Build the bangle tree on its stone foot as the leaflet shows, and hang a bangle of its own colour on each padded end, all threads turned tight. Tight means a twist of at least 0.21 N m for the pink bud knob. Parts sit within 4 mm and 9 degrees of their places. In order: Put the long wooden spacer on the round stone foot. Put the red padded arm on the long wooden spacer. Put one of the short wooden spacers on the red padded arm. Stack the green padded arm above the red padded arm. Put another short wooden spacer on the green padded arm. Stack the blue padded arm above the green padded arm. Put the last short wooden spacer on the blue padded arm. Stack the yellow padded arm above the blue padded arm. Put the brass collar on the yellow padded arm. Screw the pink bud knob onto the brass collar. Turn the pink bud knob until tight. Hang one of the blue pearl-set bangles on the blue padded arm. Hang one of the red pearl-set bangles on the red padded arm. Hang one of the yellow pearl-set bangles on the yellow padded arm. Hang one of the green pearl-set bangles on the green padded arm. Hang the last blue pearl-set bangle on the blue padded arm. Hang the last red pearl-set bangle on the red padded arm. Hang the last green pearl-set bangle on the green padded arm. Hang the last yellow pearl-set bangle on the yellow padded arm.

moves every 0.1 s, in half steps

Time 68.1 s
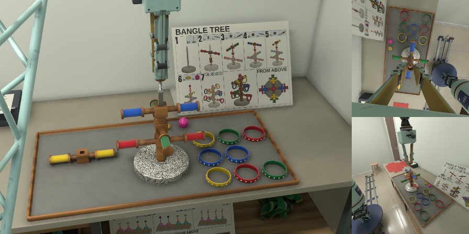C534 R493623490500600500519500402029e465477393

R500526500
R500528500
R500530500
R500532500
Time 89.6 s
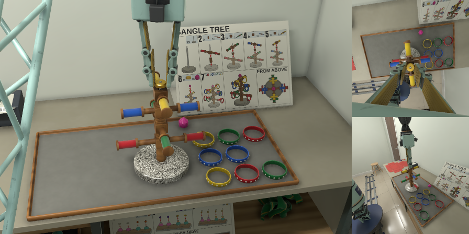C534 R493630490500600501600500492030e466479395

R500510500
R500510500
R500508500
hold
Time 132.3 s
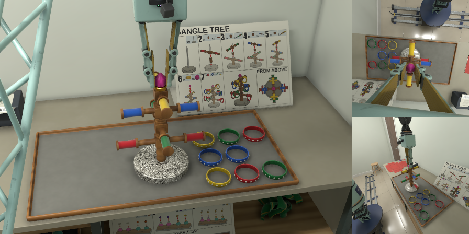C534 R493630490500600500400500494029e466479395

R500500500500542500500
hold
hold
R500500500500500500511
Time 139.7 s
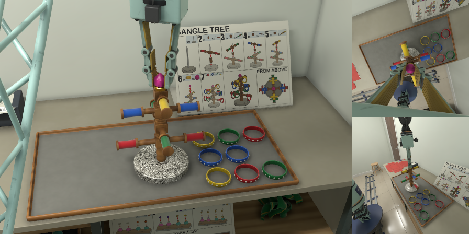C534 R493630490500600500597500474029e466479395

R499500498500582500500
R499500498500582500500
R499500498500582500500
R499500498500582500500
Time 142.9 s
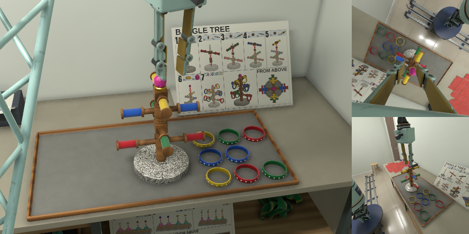C534 R502621485494600505415498447044e471475387

R586560472513478517500
R583572482515480518500
R575578489517480517500
R571586497519480516500
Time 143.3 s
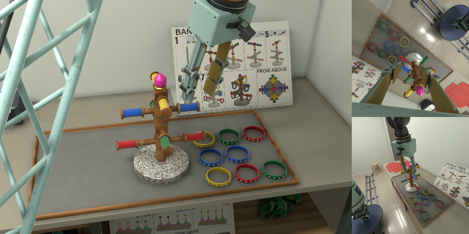C534 R520636480479597513425493434073e489482389

R563590504522482518500
R558594512524482519500
R548598520527484520500
R538600528527484520500
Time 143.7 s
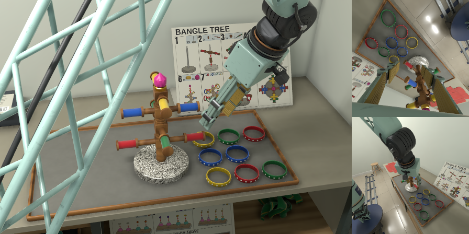C534 R532655483463590523436494423082e511497396

R524602536527486520500
R511598541525490516500
R500586540519494510500
R493568537513498506500
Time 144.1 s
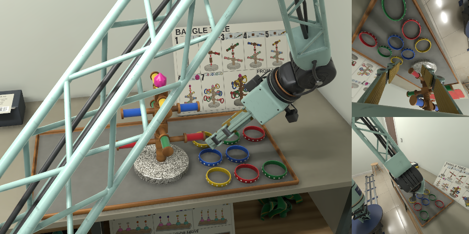C534 R536674489450581532444498417082e528518406

R490548529
R492528518
R495510508
R497504503
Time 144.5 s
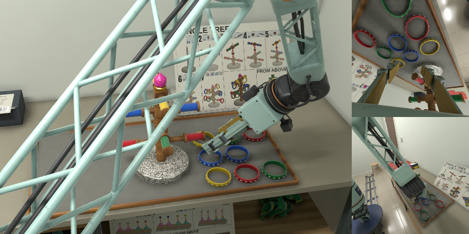C534 R534683495448578534444500417082e530524410

hold
hold
hold
hold
hold
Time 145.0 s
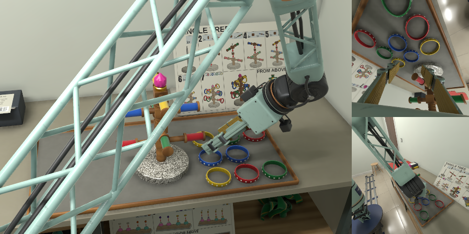C534 R534683495449579535444500417082e529524410

R496508501
R495518504
R490534508
R486544509
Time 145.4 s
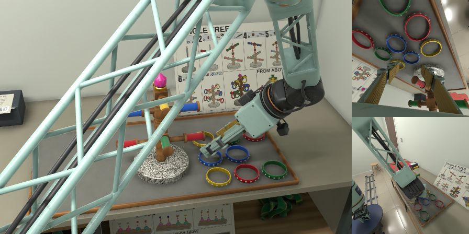C534 R533688496449579535444500417082e530526412

R485548510
R488542509
R491532505
R495520504
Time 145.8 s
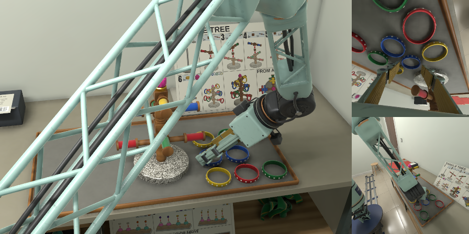C534 R530696497449579534444500417082e531533416

R498508501
hold
hold
R500500500499500498479
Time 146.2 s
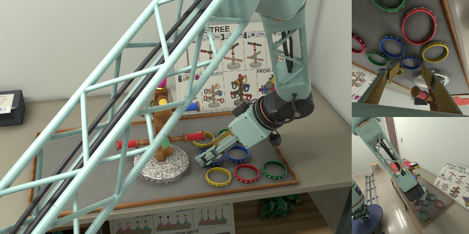C534 R530697497449579535444500417082e531533416

hold
R498500501
hold
hold
R500502500
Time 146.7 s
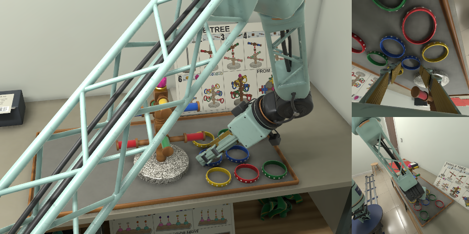C534 R530697498449579534444500417070e530533416

hold
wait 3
R500490500
R501480497
R505472490
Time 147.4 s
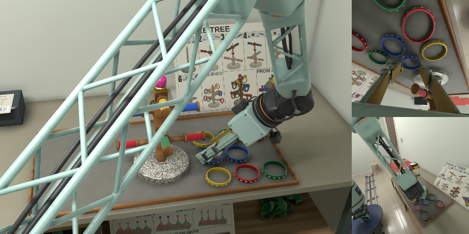C534 R530694497450579535444500417070e530531416

R509470479499498498500
R513460455498496494500
R513452431496492489500
R509440415494486479500
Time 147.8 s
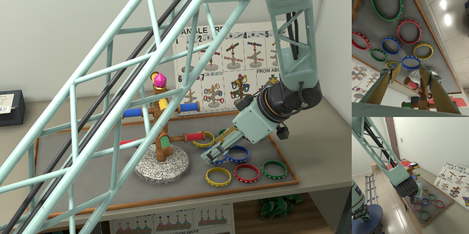C534 R533685486454582533447504416070e528521408

R504438413489482472500
R494436415486478469500
R484438418485478467500
R471438423485476465500
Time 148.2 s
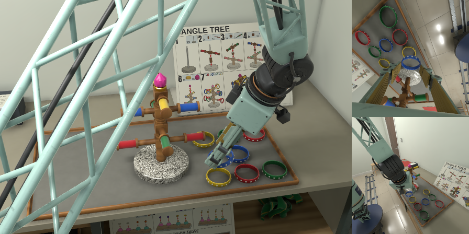C534 R531672468470592524460510409070e516500397

R462434427485478465500
R451432433485478465500
R442430436485478467500
R430432443485480467500
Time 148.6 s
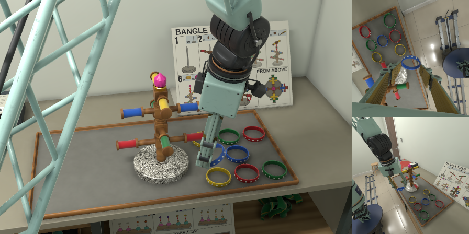C534 R521658454491599514477512403070e494481385

R422434452485480467500
R418440464485482467500
R417446471488484468500
R418454482489486472500
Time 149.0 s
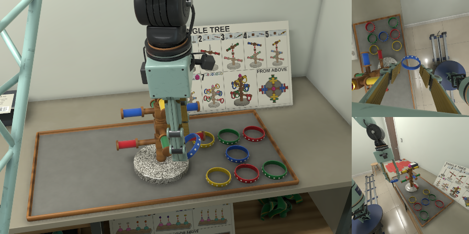C534 R503645446514599508492509401070e469468374

R419458490493488475500
R423466499492488478500
R422474504493490477500
R424478509494490479500
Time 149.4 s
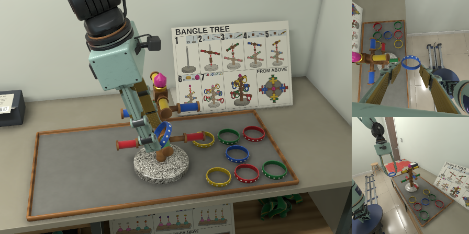C534 R487639445532595505501505400070e452464370

R426480515496490478500
R427486521498492477500
R426492526498492477500
R427498534497492475500
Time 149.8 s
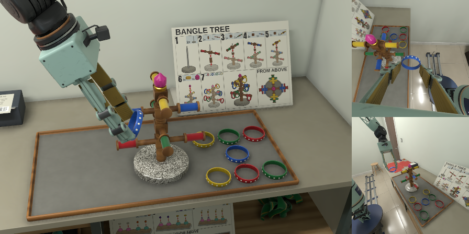C534 R472635450548588506508503400070e438465374

R429506544498492473500
R432518553500492470500
R440528561501490468500
R449538568503490467500
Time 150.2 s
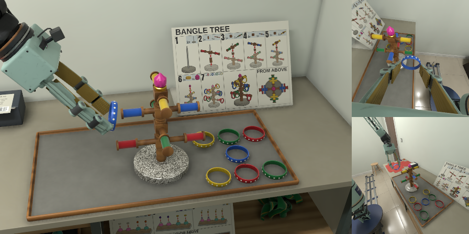C534 R458639461565575509514500401070e421474389

R463550578506492470500
R477558581505492474500
R492562576506494481500
R501558566505494490500
